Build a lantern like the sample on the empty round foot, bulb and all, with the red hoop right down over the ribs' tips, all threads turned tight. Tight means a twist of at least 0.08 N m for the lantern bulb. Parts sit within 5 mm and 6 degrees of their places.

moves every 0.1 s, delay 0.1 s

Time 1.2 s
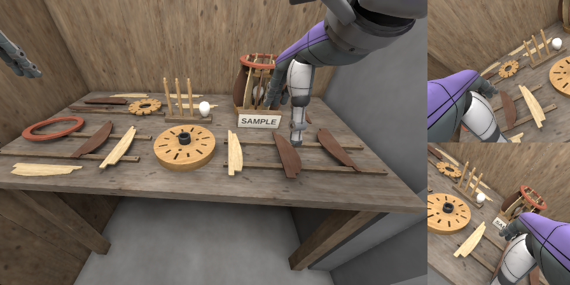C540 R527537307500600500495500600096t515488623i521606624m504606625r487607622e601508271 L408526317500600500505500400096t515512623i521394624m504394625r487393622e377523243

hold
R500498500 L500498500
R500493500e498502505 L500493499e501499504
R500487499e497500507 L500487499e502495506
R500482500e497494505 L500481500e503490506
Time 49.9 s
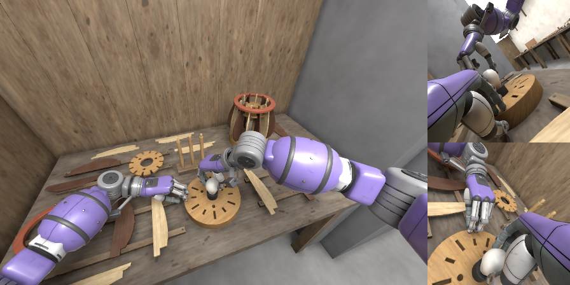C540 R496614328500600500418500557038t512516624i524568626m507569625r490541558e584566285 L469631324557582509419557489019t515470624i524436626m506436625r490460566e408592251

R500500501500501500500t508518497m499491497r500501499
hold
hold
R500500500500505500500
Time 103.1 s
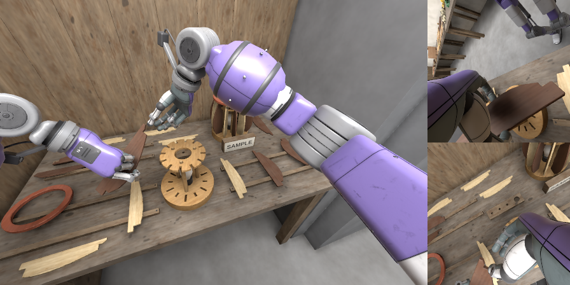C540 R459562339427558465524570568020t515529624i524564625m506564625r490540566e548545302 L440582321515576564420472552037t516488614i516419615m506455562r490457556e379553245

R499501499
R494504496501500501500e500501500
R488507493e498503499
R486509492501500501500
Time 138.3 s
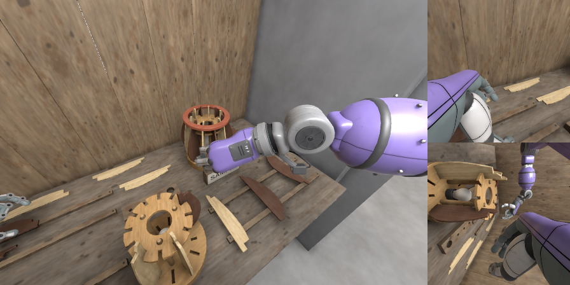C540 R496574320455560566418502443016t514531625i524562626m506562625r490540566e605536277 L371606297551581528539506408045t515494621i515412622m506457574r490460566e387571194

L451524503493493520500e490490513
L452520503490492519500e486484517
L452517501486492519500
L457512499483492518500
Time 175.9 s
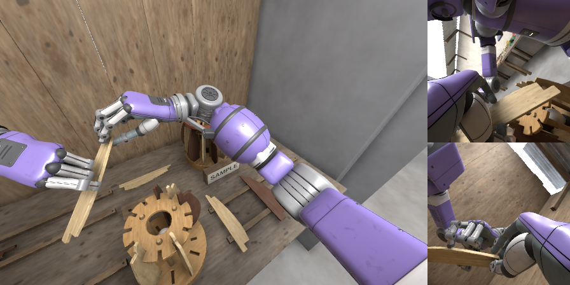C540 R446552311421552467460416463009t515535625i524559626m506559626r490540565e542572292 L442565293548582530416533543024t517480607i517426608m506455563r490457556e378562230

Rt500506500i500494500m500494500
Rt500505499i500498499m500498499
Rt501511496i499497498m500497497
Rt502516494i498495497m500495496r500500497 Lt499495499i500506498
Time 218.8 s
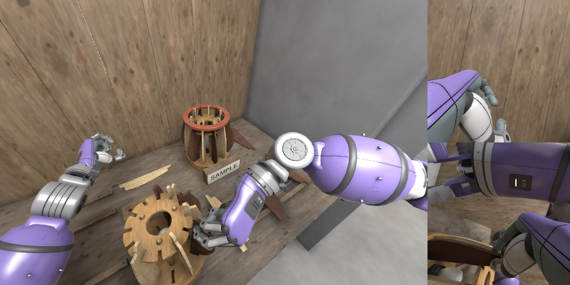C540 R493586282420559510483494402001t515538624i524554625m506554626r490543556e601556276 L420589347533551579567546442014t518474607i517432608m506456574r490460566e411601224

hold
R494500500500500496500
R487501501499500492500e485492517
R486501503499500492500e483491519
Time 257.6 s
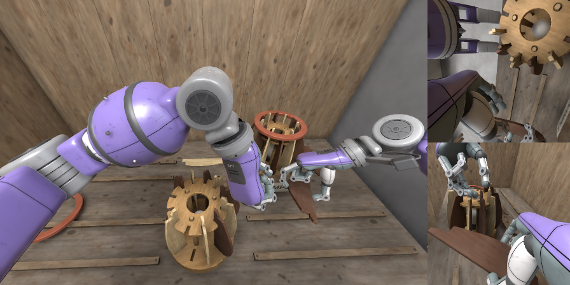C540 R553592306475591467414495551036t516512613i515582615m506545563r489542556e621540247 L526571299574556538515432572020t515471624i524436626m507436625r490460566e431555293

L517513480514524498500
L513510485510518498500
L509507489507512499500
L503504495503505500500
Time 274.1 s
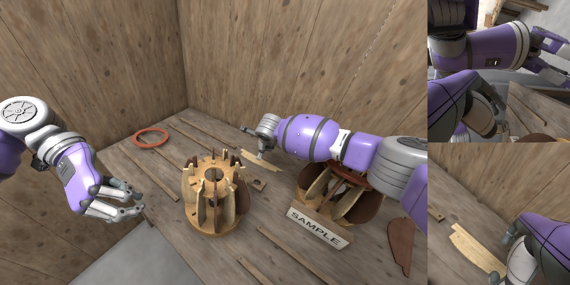C540 R550623374497600499557503582033t515514610i515581611m506543574r490540566e578554293 L460573288569571515465515593016t515468624i524437626m506438625r490460566e379550248

R500506508501507498500
R500502502
hold
hold
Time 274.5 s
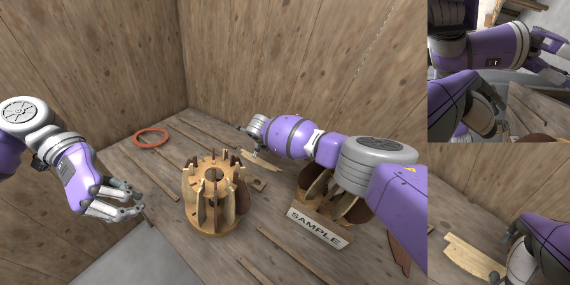C540 R550626378500600500567500574033t515514610i515581611m506543574r490540566e569556296 L460573289569571515465515593016t515468624i524437626m506438625r490460566e379550248

R500509500
R500517500
R499522500
R499521500
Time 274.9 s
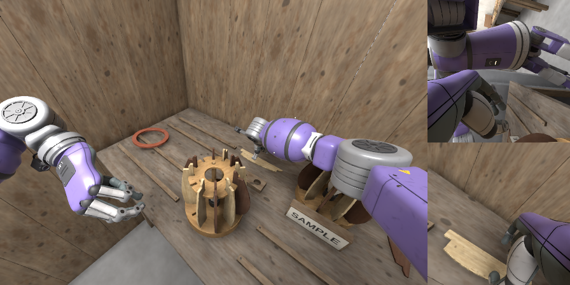C540 R550630378500600500567500574033t515514610i515581611m506543574r490540566e567558296 L460573289569571515465515593016t515468624i524437626m506438625r490460566e379550248

R500519499
R500514500
R500512500
R499511500t501502497i501497496
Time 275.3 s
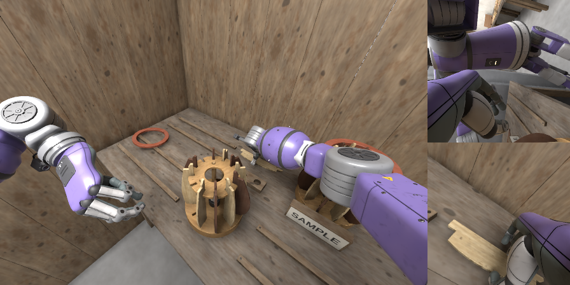C540 R550638378500600500567500574033t515514610i515581611m506543574r490540566e563562295 L460573289569571515465515593016t515468624i524437626m506438625r490460566e379550248

R500508500t501504497i501495497
R501506500t501505497
Rt500504499i500496500
Rt500505500i500495500
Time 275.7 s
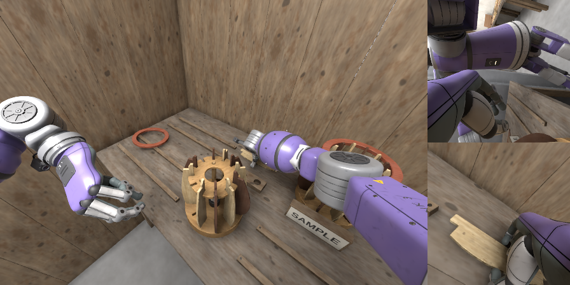C540 R550641379500600500567500574028t516517607i516576608m506543574r490540566e561564295 L460573289569571515465515593016t515468624i524437626m506438625r490460566e379550248

hold
Rt500499500i500499500
Rt500502499i500497499m500500498r500500499
R499501500t500503499m500500497r500500497
R499498500i500496499m500500497
R499494500m500500497r500500497
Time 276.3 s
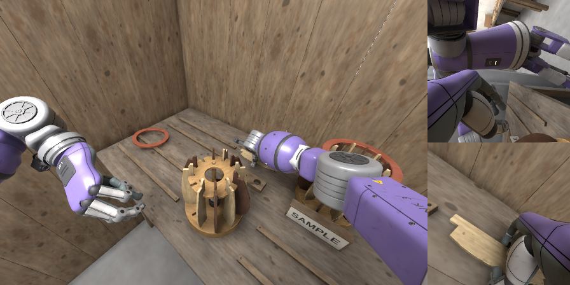C540 R550642379500600500567500574024t516519606i516574607m506543573r490540565e560564295 L460573289569571515465515593016t515468624i524437626m506438625r490460566e379550248

R500492500t501503500m500500497r500500497
R500492500t501504499i501496499m500500497
Rt501505499i501495499m500500497r500500497
Rt500506499m500500497
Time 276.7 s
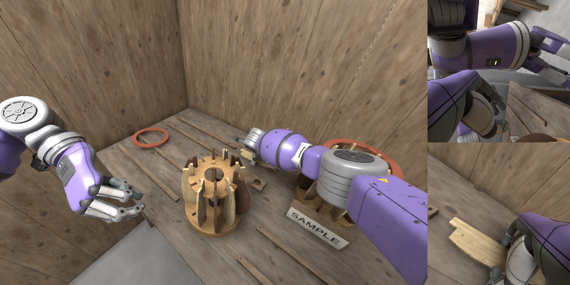C540 R550639378500600500567500574024t517520607i517573607m506543569r490540561e562563295 L460573289569571515465515593016t515468624i524437626m506438625r490460566e379550248

R500500500t500506498i501494498m500500497r500501497
Rt500507498i501493498m500500497
R500498500m500501498r500501498 L501498501t500502500i500498499m500498500
R500487500 L506491504500496502500
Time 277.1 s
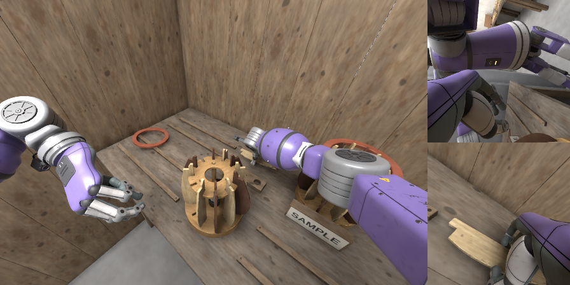C540 R550638378500600500567500574024t517520607i517574607m506543565r490541558e562563295 L460573289569571515465515593016t515468624i524437626m506438625r490460566e379550248

R498475499499502502500m500501499r500501499e511485503 L513482508501492505500t500502500
R494465496495507507500e510479505 L522472514501488507500
R488461493491511512500 L529466519501484507500
R484459492489515517500 L535464523501480507500
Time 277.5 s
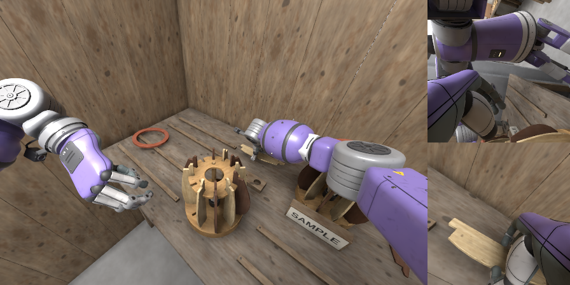C540 R548629378495600498570505571024t517520607i517574608m506545564r490542557e566558296 L465566293562575522455511589020t515470624i524436625m506436625r490460566e381548253

R481461490487517520500 L538466524500478505500
R480462489486518521500 L541470526498477502500e520483533
R479461489487519521500 L543473530497476499500e522481532
R480462488487519520500 L542478533497475496500
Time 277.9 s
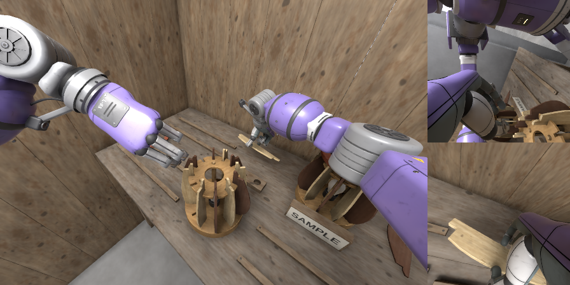C540 R539611373466593485579537548024t517520607i517573608m506545563r490542556e566550298 L481551304546580539429507570020t515471624i524435625m506436625r490460566e388542267

R480463488486518520500 L540483535497474494500
R480463488486518521500 L535487538497475491500
R479463487487518521500 L528492539497477489500
R479463487487519520500e508493499 L519497533498481489500
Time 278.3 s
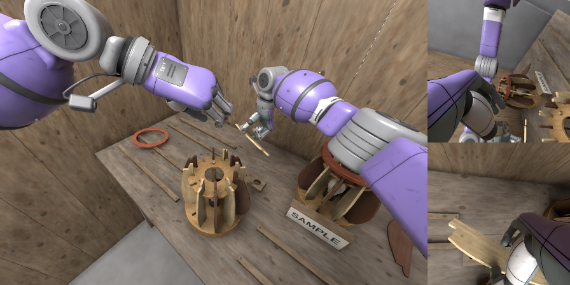C540 R529594368435574483572567516024t517520607i517573608m506545563r490542556e565545300 L498543319535579550409517538020t515471624i524435625m506436625r490460566e398536279

R479464487487518520500 L510499523499487492500
R479463486487518521500 L504500512500493496500
R479464486487518521500
R480466487487517520500
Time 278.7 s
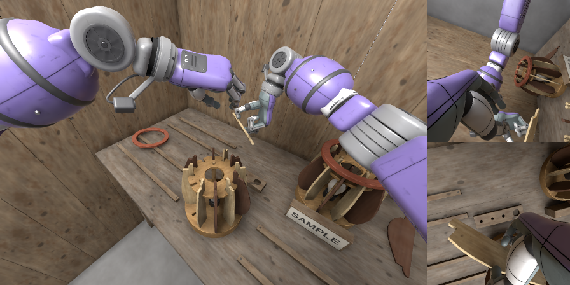C540 R519576362412548493548586484024t517520607i517574608m506545563r490542556e570544298 L504542330534577555406528519020t515471624i524435625m506436625r490460566e402536282

R480467487488517519500
R485475490491513515500
R490483493493509510500
R495492496496504506500
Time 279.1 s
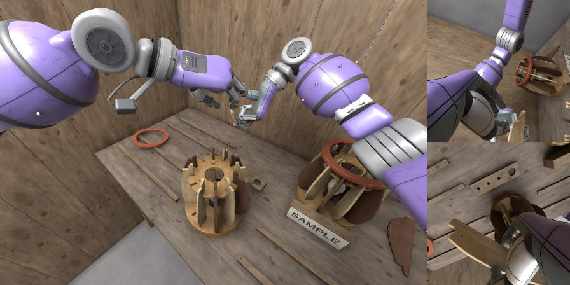C540 R510562358403523510518590461024t517520607i517574608m506545563r490542556e576549295 L504542330534576555406528518020t515471624i524435625m506436625r490460566e402536282

R498498499
hold
hold
L506504505499496502500
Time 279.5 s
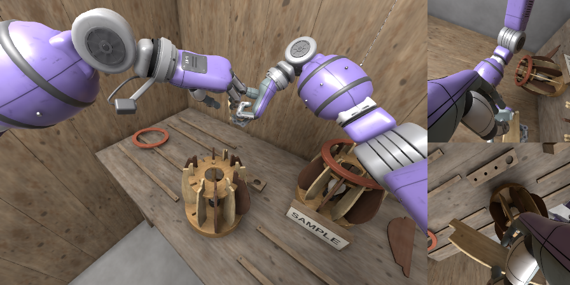C540 R509559357403519512512590457024t517520607i517574608m506545563r490542556e576550295 L504542330534576555406528519020t515471624i524435625m506436625r490460566e402537282

L511508509498492505500e512489509
L511512511498494505500e512492509
L508514511499497503500t500497500i500501500m500503500
L504514510t500495500i500503500m500505500
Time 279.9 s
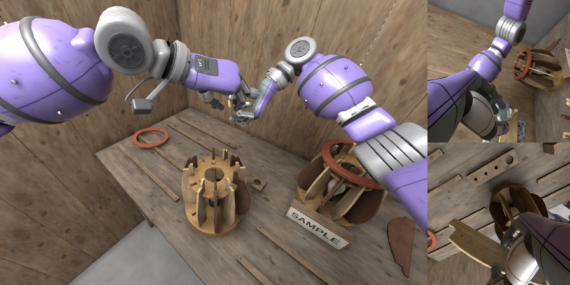C540 R509559357402518512512590457024t517520607i517574608m506545563r490542556e576550295 L506544332526579556404524511020t515471624i524435625m506436625r490460566e406534285

L502511508t500495500m500505500
L500508505t500495500i500504500m500505500
L500503502t500496500i500504500m500505500
Lt500496500i500504500m500505500
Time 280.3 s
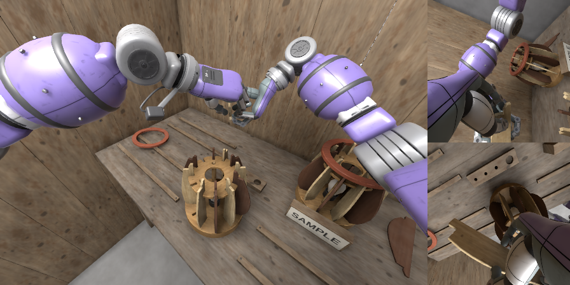C540 R509559357402519512512590457024t517520607i517574608m506545563r490542556e576550295 L508550336524580555403522510010t515465624i524439625m506441625r490460566e408536286

Lt500496500i500504500m500505500
Lt500501500i500504501m500501500
Rt500506499i500495499r500501499 Li500504500m500500499
Rt500502500i500498500r500501500 Lt500500499i500505500
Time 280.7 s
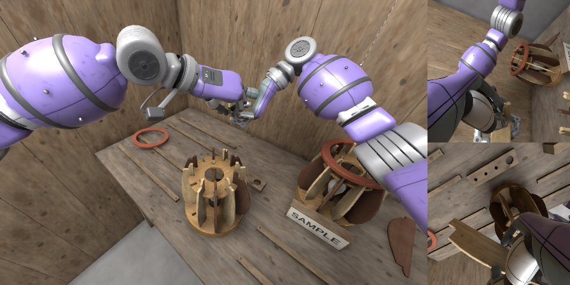C540 R509559357402519512512590457024t517520607i517574608m506545563r490542556e576550295 L508550337524580556403523510004t515463625i524443625m507445626r490460566e408536286

Rt500499500i500501500r500499500 Lt500495499i499502499m500503499
Rt500498500r500499501 Lt501489497i499503498m499506498r500500499
Rt498497500i500502500 Lt501484495i498505497m499508497r500500497
Rt499497500i500503500 Lt501484495i498507498
